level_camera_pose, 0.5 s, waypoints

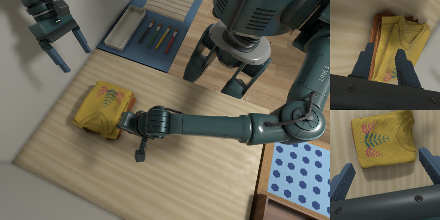R -270 423 347, 28 88 -38, -27 -31 -91, 101. L -127 555 158, -56 81 17, -78 -59 23, 34. Base. Camera 684, 1 93 38, 100 -1 0
R433606337528588462473469409101 L468639290444581517422441523034 B500500500

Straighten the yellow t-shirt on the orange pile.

R433606337527588462473469409101 L467645289430567522436426520030
